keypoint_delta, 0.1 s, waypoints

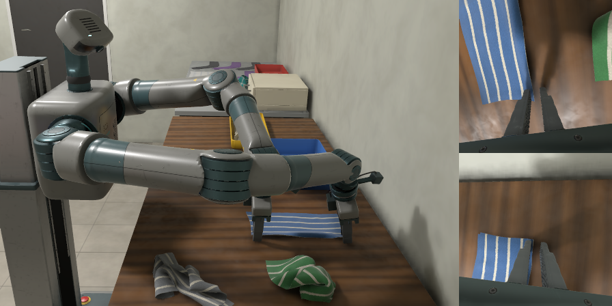R 342 657 1038, 22 93 29, -1 30 -95, 18. L 93 657 1039, 0 96 29, -1 29 -96, 18. Base. Camera 676, 1 37 93, 100 -2 0

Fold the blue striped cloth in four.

R499492496501506488501502477 L501490496499500489499507481 B500500500
